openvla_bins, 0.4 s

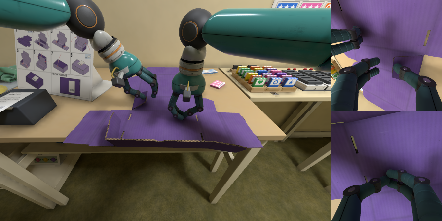R 59 17 397, -2 79 62, -99 -11 11, 0, tips 0 -3 136, 12 8 140, -12 7 140. L -63 -58 412, 44 55 71, -90 24 37, 27, tips 0 22 145, 12 -22 147, -12 -22 147. Base. Head 0 38. Camera 1041, 0 -79 -62

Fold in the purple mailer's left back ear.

156 109 90 131 109 145 18 128 114 139 128 136 135 128 136 135 127 139 115 114 85 97 28 128 124 128 128 132 128 128 132 128 128 128 128 128 128
